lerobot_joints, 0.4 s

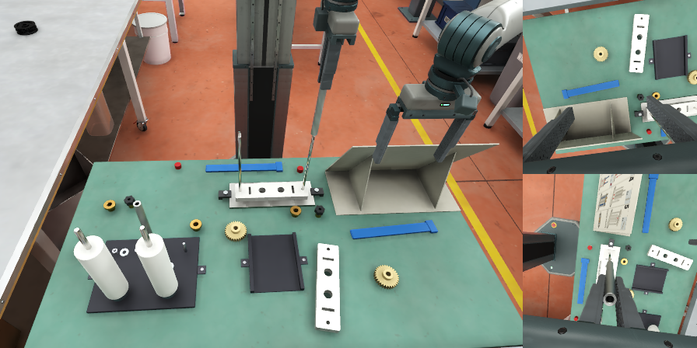R joints 100 3 -101 110 -85 77 15, 446 97 1182, 0 0 -100, 100 1 0, 17. L joints 79 44 -86 98 -99 87 -125, 623 260 1108, 0 0 -100, 0 -100 0, 128. Torso joints 936. Base. Camera 1111 -111 1602, -67 7 -74, 7 100 4
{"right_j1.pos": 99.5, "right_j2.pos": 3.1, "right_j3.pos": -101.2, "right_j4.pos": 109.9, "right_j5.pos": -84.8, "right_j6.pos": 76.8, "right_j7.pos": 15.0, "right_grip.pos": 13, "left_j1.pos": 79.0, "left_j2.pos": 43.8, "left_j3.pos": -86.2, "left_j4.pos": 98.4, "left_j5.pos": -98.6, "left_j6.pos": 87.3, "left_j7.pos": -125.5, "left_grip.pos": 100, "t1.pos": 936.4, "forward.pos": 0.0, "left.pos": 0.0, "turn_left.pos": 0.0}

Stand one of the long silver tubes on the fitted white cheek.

{"right_j1.pos": 95.0, "right_j2.pos": 2.3, "right_j3.pos": -105.2, "right_j4.pos": 109.1, "right_j5.pos": -90.5, "right_j6.pos": 74.3, "right_j7.pos": 15.9, "right_grip.pos": 0, "left_j1.pos": 79.0, "left_j2.pos": 43.8, "left_j3.pos": -86.2, "left_j4.pos": 98.3, "left_j5.pos": -98.5, "left_j6.pos": 87.3, "left_j7.pos": -125.5, "left_grip.pos": 100, "t1.pos": 936.3, "forward.pos": 0.0, "left.pos": 0.0, "turn_left.pos": 0.0}
